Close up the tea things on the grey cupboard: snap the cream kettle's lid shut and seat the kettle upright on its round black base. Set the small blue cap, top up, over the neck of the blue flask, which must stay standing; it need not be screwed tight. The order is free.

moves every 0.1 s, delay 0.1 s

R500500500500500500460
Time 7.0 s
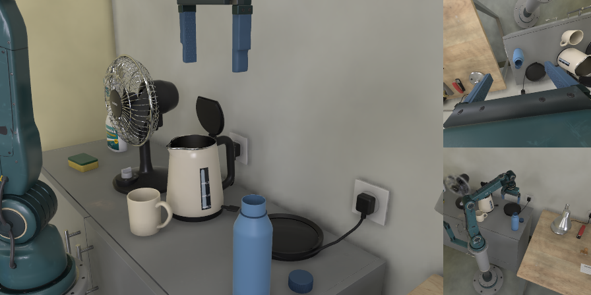C520 R494520400500600500439500579110

R503505501500501500500
R507514503500503500500
R512525507500506500500
R517535509500508500500
R521542510500509500500
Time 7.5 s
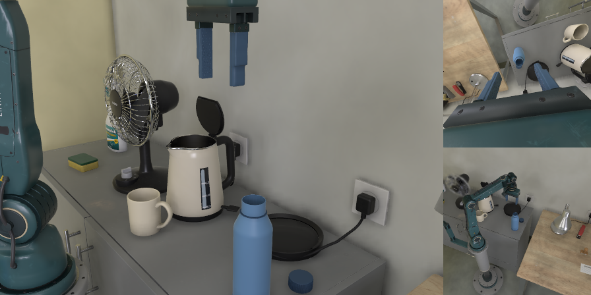C520 R499530403500600500445500584070

R523546511500510500500
R523546512500510500500
R523547512500511500500
R523546511500511499500
R524547512500510499500
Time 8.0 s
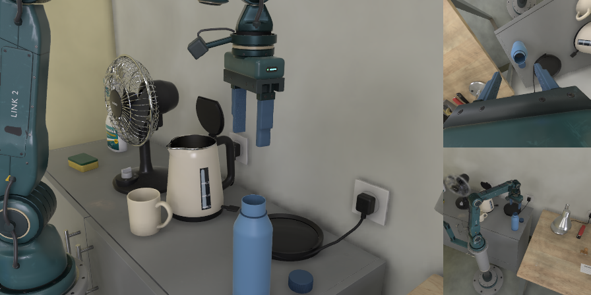C520 R511555409500600500463500593070

R523546512500510500500
R523546511500511500500
R523547511500511499500
R524547512501510499500
R524546512501510500500
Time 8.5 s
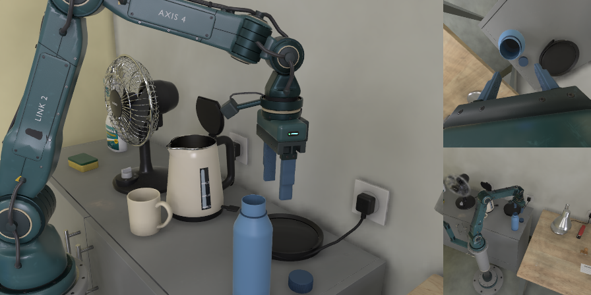C520 R522578414500600499480501598070

R523546511500510500500
R522548511500511499500
R520548510500512499500
R516547508500513500500
R511545505500514500500
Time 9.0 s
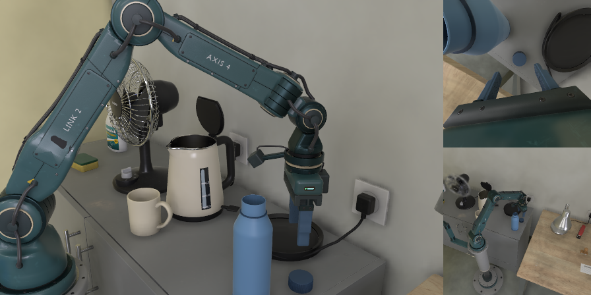C520 R534606420499600500503500600070

R506538503500513499500
R502526501500509499500
R501514500500505500500
R500505500500502500500
hold
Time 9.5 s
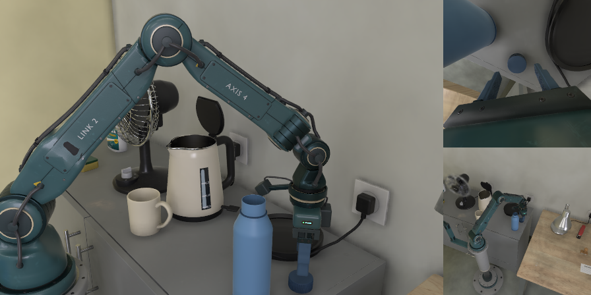C520 R536619421500600500517500598070

hold
R500501500
R500507500
R500514499
R500521499
R500525499
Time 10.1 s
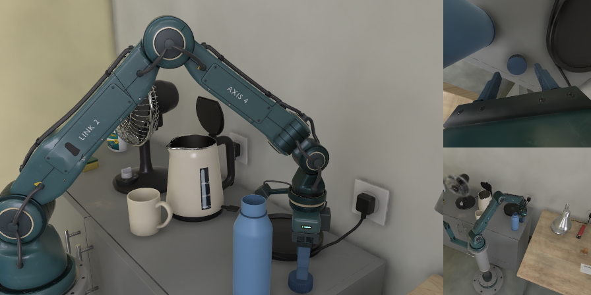C520 R536623421500600500517500598070

R500522499
R500516499
R500508500
hold
hold
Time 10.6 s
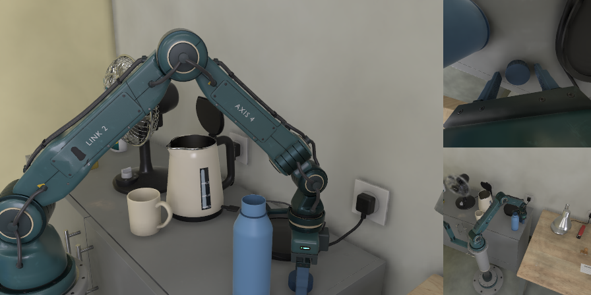C520 R536631421500600500517500598070

R500499500500500500460
R500500500500500500460
R500500500500500500460
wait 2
R500500500500500500460
R500500500500500500490
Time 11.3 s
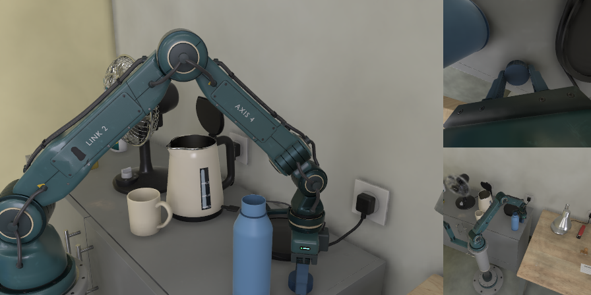C520 R536631421500600500517500598046

R500500500500500500490
R500500500500500500490
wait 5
R500490500
R499478500500499499500
R498464499500496498500
R496454498499493497500
R494448497499489496500
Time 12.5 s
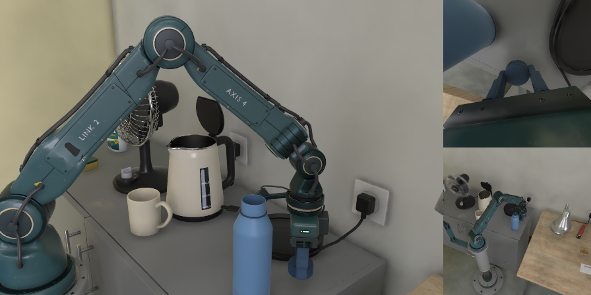C520 R535620420502600500513500599046

R492446497499486494500
R491446496498485494500
R491446496498486494500
R490447496498486494500
R487448495498485493500
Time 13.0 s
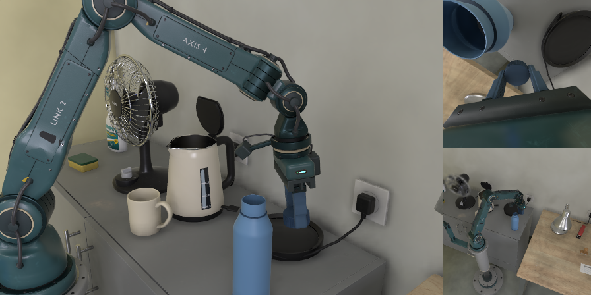C520 R530588418515599499486503599046

R480457492498484493500
R472467488499485494500
R465483486499487495500
R463494485499489495500
R469502487499492497500
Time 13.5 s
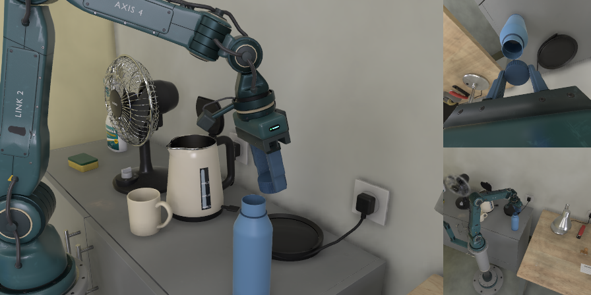C520 R517573413525597501463508592046

R479505492499496499500
R489504496499498500500
hold
hold
hold
R500501500
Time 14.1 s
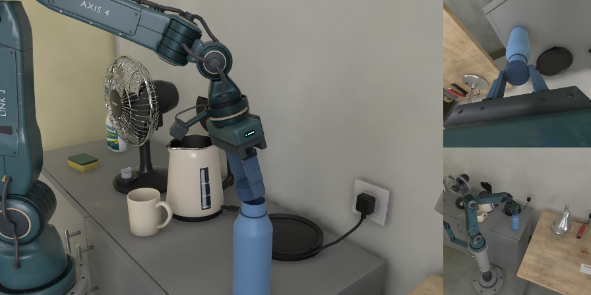C520 R509575410527596502457510590046

R500503500
R500505500
R501506501
R502505501
R503503500
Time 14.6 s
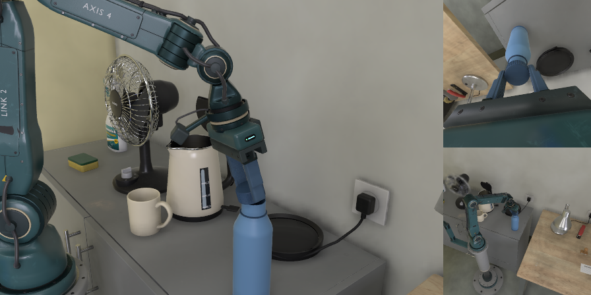C520 R510577410527596502458510590046

R503502500500500501500
R502502500500500504500
R501503500499500508500
R501503500499500513500
R501504500499500515500
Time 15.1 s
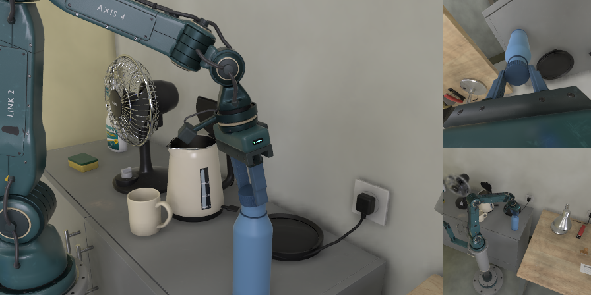C520 R510578410518598501457507590046

R500505500499500513500
R500505500499500510500
R500505500500500506500
R500506500
R500506500
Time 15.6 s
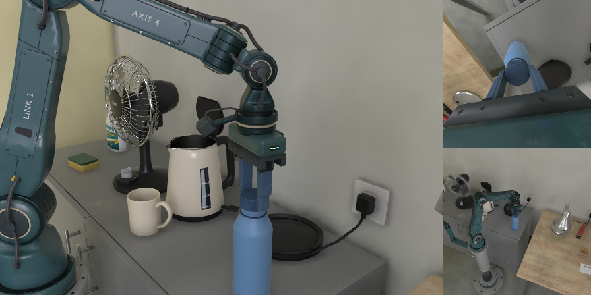C520 R511581410500600500456500590046

R500506500
R500504500
R500500500
hold
hold
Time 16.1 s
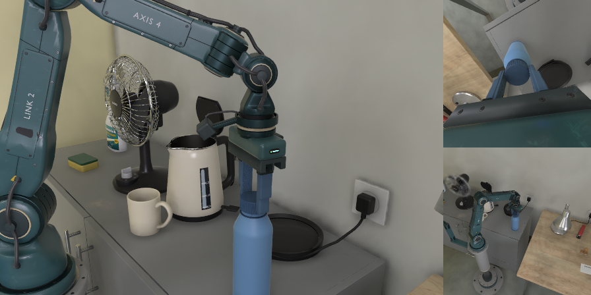C520 R511582410500600500456500590046

hold
hold
hold
R500500500500500500520
hold
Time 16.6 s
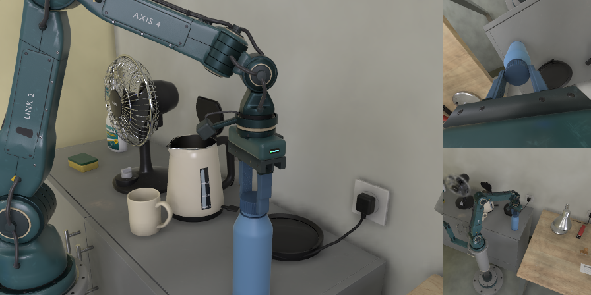C520 R511582410500600500456500590046

hold
hold
hold
hold
R500494500
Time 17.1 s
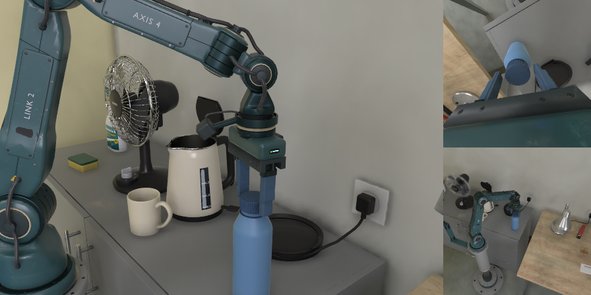C520 R511582410500600500456500590066

R500484500
R499474508500500500484
R497469522500499500500
R495471537500497501500
R493479547500497501500
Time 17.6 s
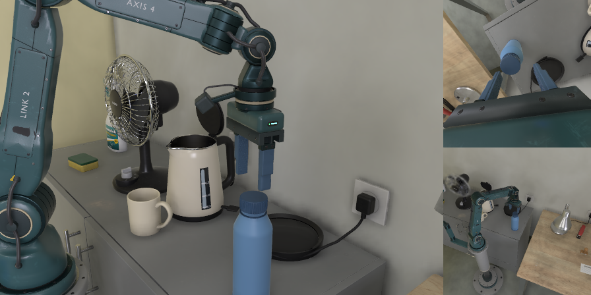C520 R510570416500600500455500589064

R492486553500497500500
R492488555500496500500
R492488555501496500500
R492488555501496500500
R492488555501497500500
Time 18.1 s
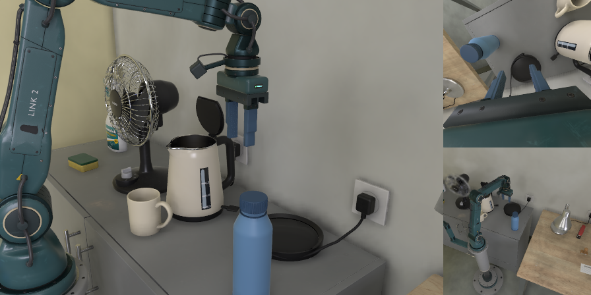C520 R505562445500600500449500586050

R493488555500497501500
R493488554500496501500
R492488555501496500500
R492489555501497500500
R492491555501497500500
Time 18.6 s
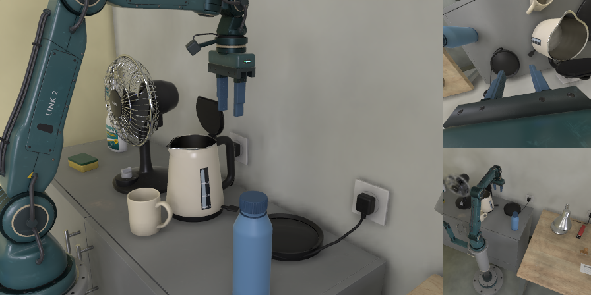C520 R501555477499600500444500583050

R494494548500497500500
R496497533
R497500522501499500500
R497500519501499500500
R498500520
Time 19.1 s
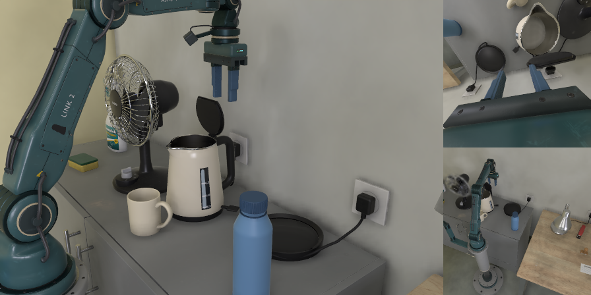C520 R498553495499600500441500581050

R498500520500499500500
R496502529
R493503541501498500500
R494504539
R496503528
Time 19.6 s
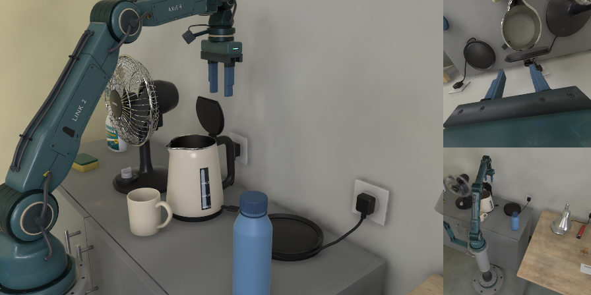C520 R496554510500600500439500579050

R498501515500500500500
hold
hold
hold
R497507498
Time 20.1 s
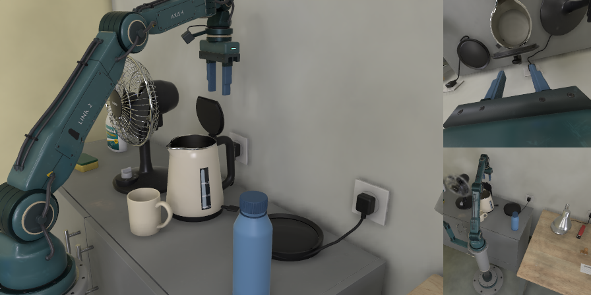C520 R495554516500600500439500579050

R494514496
R493512494
R492507494
R491504495
R492504495
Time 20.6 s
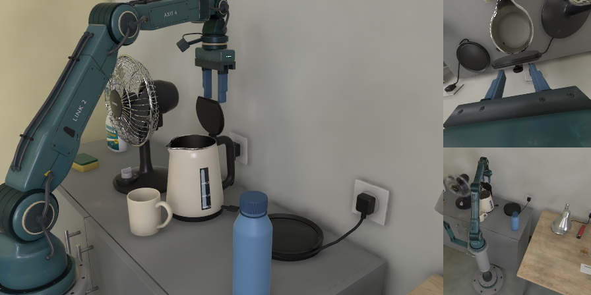C520 R492559513500600500439500579050

R493504495
R493504494
R488507490
R480512484
R476518482
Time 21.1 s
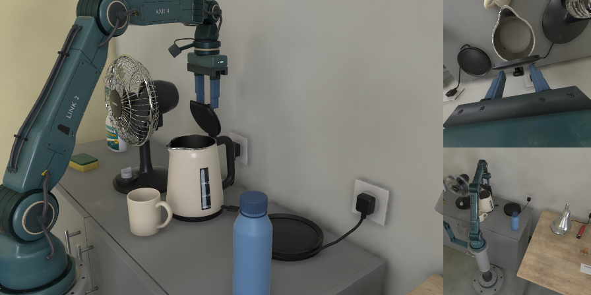C520 R486562509500600500439500579050

R476524482
R480529485
R486532489
R491529493
R495522497
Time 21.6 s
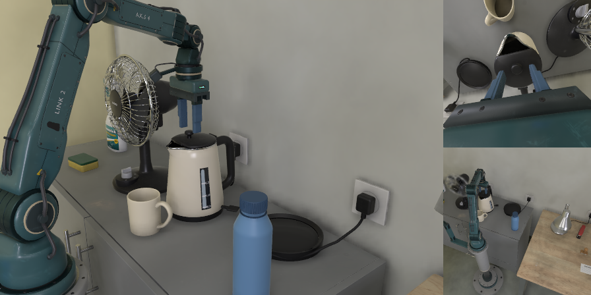C520 R476577501500600500439500579050

R498513499
hold
R502497501
R504489502
R511484508
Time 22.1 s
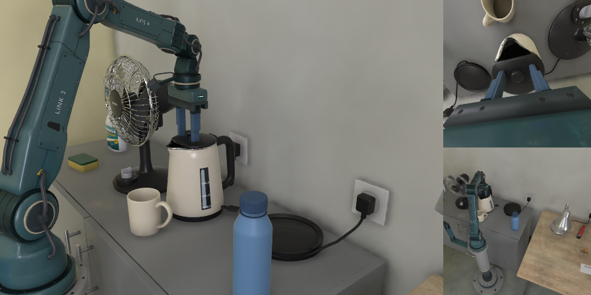C520 R476580501500600500439500579050

R521483516
R529489522
R535495527
R534505526
R529514522
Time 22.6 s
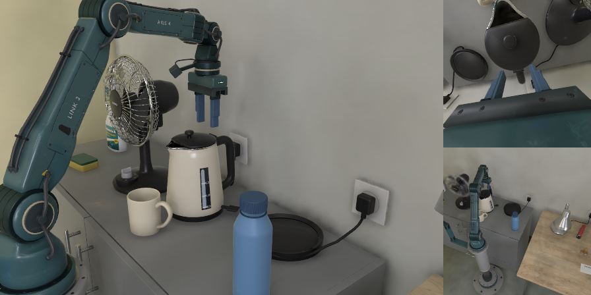C520 R491575513499600500439500579050

R519518515
R510517508
R504511503
R501505501
hold
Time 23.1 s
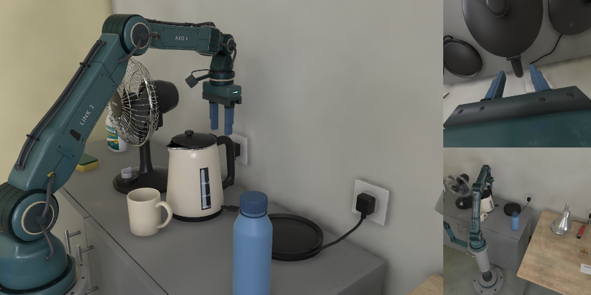C520 R497582517500600500439500579050

hold
R499501500
R499510499499500502500
R498521498497500503500
R495532495496500504500
R492538494496500505500
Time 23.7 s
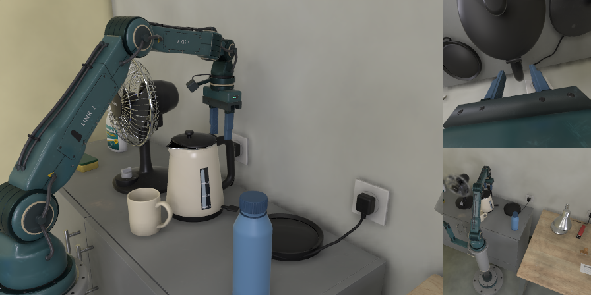C520 R496586517497600498439500579050

R493533494497500504500
R495523496
R497511498
hold
hold
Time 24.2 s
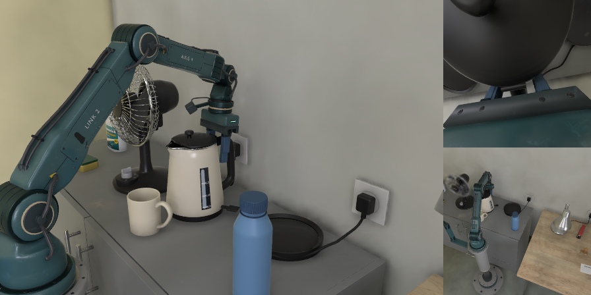C520 R493601514492599494439500579050

R500500500500500500460
R500500500500500500460
R500500500500500500460
hold
R500500500500500500460
R500500500500500500475
